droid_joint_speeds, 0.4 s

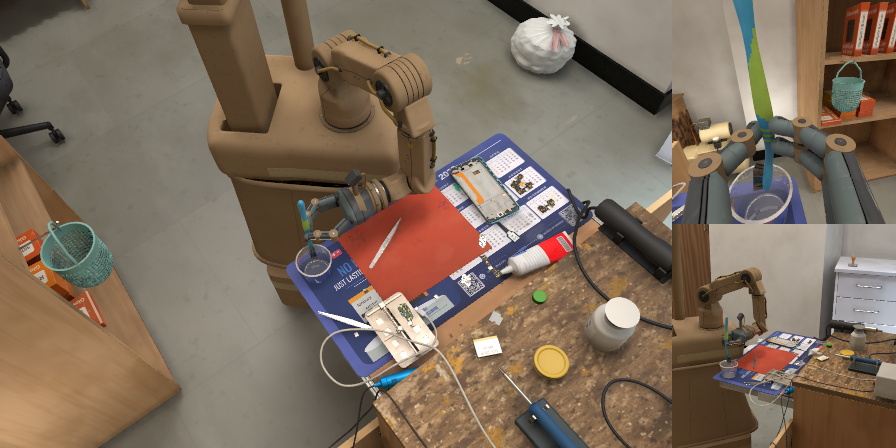R joints 48 56 119 -120 113 -131, 42 -318 127, -82 -57 3, -57 82 -1, 4, tips 0 -23 124, 10 -4 115, -10 -4 115. Torso joints 264. Camera 270 -796 981, -18 49 -85, 98 17 -10

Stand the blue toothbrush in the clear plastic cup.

[-0.02, 0.32, -0.11, 0.04, -0.02, 0.31, 1.00, 0.000, 0.000, 0.000, 0.000, 0.000, 0.000, 0.000, 0.000, 0.000, 0.000]
